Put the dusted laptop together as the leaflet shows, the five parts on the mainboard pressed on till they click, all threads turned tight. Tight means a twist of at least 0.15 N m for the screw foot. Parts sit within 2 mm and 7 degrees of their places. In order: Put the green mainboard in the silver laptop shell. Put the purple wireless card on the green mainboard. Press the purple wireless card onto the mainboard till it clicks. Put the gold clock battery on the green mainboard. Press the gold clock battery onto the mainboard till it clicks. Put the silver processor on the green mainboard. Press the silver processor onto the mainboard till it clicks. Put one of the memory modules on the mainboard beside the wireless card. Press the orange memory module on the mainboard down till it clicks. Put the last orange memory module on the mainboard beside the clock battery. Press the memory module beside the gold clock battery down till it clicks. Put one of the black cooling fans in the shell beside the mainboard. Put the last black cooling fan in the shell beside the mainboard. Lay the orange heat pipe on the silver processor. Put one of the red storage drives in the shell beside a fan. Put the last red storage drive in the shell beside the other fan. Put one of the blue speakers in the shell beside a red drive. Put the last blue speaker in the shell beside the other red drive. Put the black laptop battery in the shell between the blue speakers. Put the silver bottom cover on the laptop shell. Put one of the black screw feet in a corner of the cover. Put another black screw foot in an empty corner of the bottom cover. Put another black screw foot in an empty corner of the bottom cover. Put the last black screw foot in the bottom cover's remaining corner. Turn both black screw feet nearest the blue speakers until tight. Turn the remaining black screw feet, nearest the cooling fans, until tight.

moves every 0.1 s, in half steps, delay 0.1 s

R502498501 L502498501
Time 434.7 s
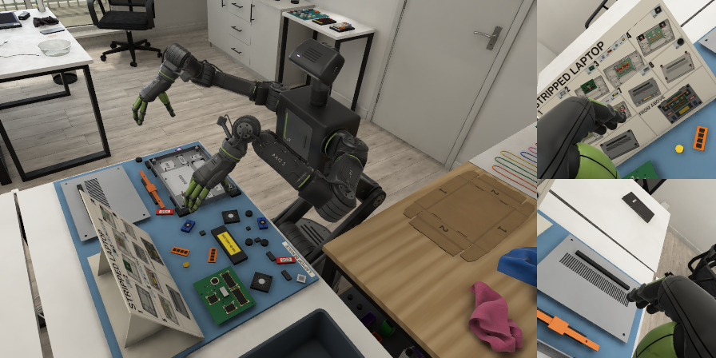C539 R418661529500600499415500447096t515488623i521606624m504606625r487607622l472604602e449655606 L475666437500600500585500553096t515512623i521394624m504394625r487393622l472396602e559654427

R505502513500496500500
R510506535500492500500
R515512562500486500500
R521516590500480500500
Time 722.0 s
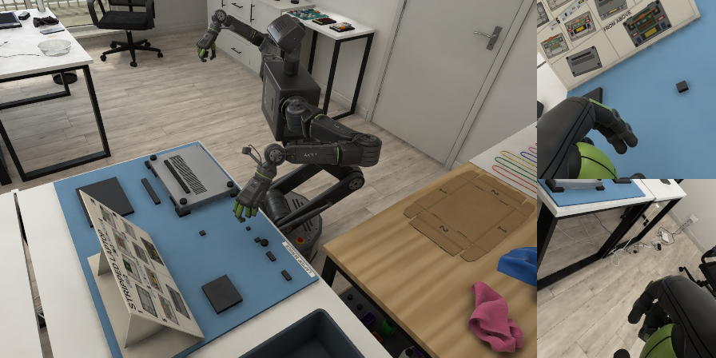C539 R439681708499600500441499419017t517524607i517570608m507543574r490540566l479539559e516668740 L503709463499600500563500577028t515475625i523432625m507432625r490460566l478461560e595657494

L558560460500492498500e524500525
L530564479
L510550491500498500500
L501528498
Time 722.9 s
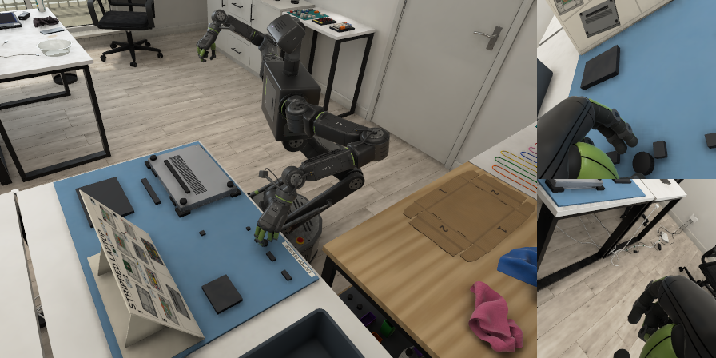C539 R439681708499600500441499419017t517524607i517570608m507543574r490540566l479539559e516668740 L517723454499600500558500582028t515475625i523432625m507432625r490460566l478461560e602657500

L494500499
L493500497
hold
hold
hold
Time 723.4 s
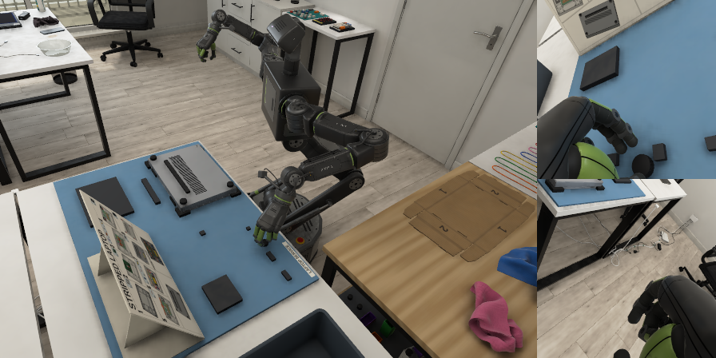C539 R439681708499600500441499419017t517524607i517570608m507543574r490540566l479539559e516668740 L517723454499600500558500582028t515475625i523432625m507432625r490460566l478461560e601657499

L500510502t500501500i500499500m500499500
L500522502500498500500
L498526500
L498522500
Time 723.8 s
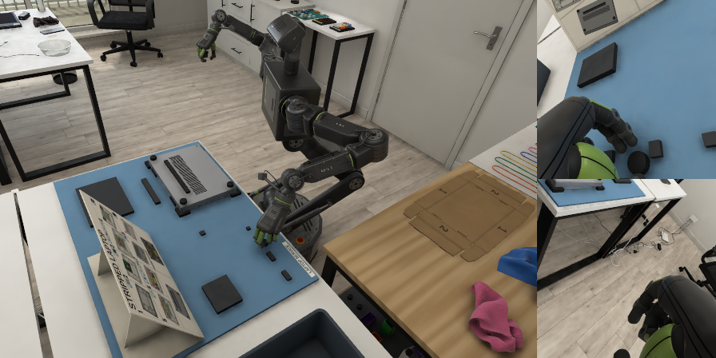C539 R439681708499600500441499419017t517524607i517570608m507543574r490540566l479539559e516668740 L517726454499600500557500582029t515475625i523431625m507431625r490460566l478461560e601657499

hold
hold
L500502498501500498500
Lt501500500
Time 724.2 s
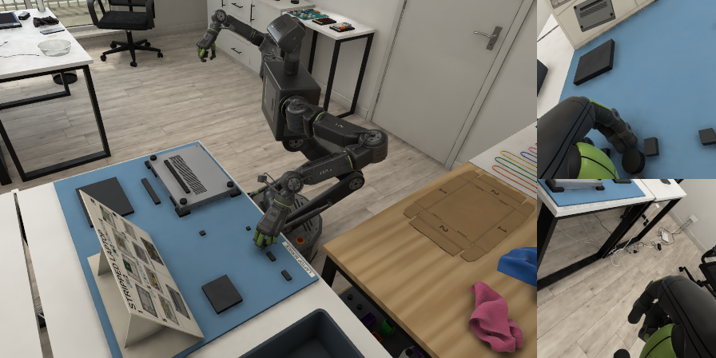C539 R439681708499600500441499419017t517524607i517570608m507543574r490540566l479539559e516668740 L517728454499600500557500582029t515475625i523431625m507431625r490460566l478461560e601658498

L498502500500500500500
hold
hold
Lt500495500i500504500m500505500
hold
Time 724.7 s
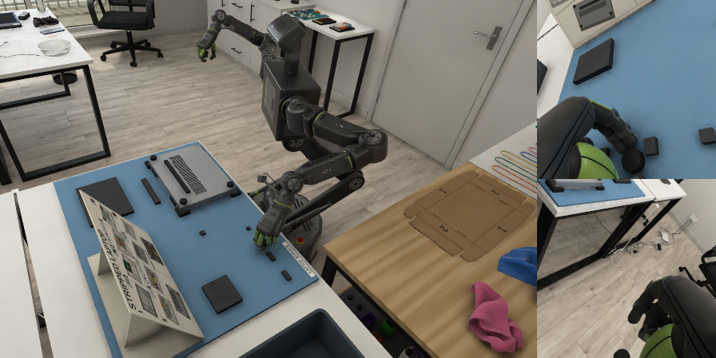C539 R439681708499600500441499419017t517524607i517570608m507543574r490540566l479539559e516668740 L517728454500600500557500582029t515475624i523431625m507431625r490460566l478461560e600658498

Lt500494500i500504500m500505500
Lt501493500i500504500m500505500
Li500504500m500505500
Lt501497499i500504500m500503500
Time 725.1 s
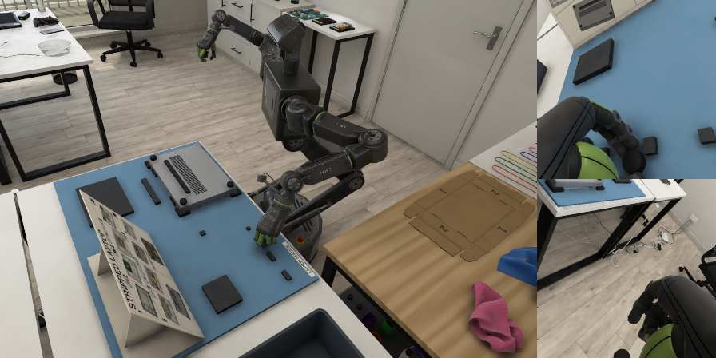C539 R439681709499600500441499419017t517524607i517570608m507543574r490540566l479539559e516668740 L517728454500600501557500582022t514473625i523436625m507436626r490460566l478461560e600658498

Lt501493498i500501500m499502499
Lt501488497i500502499m499504498r500500498l500500499
Lt502482495i499504498m499505497r500500497l501500497
Lt502481495i499505498m500506497
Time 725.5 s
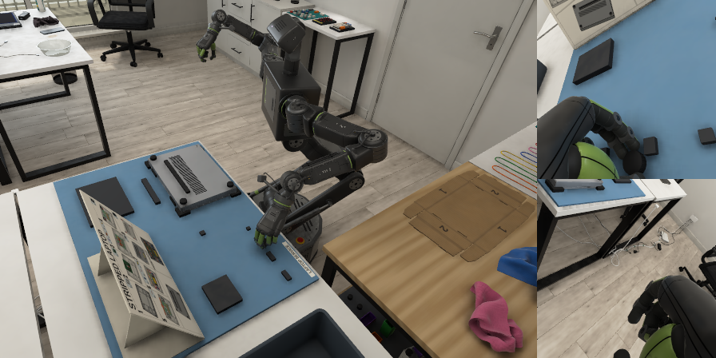C539 R439681708499600500441499419017t517524607i517570608m507543574r490540566l479539559e516668740 L517728454500600501557499582020t514473625i524438625m506438625r490460566l478461559e600658498

L497500497t502483496r500500497l501499497
L497494497t501484496i499506498m500506498r500500497l501499497
L498482499i499507498
L500464500r500500497l500500498
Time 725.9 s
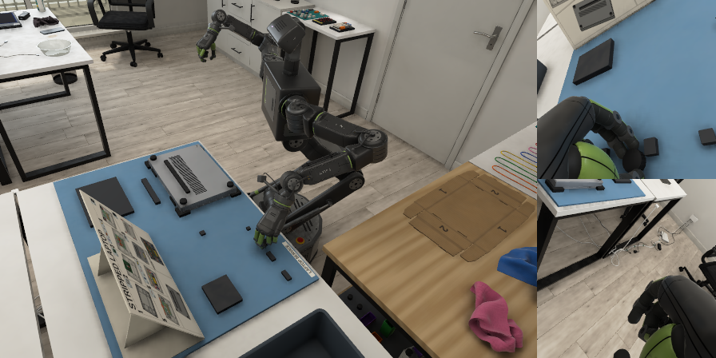C539 R439681708499600500441500419017t517524607i517570608m507543574r490540566l479539559e516668740 L517728454500600501557499582018t515470625i524436625m506438625r490460561l479460555e601657498

L498448500e509494510
L494436501t501486496r500499497l500500498e511498510
L485432508500502500500
L457444528500508500500
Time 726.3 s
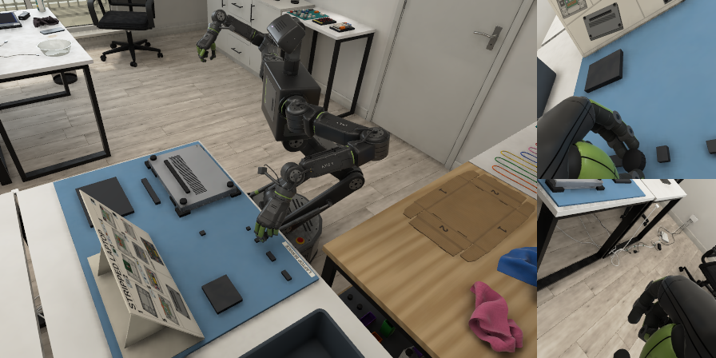C539 R439681708499600500441499419017t517524607i517570608m507543574r490540566l479539559e516668740 L517718454500600500557500582018t515470625i524437625m506438625r490460559l479460553e602656500

L425462550500514500500m500507497r499499498l500499499
L402480564500518500500
L392494573500518498500
L388500575502520500500
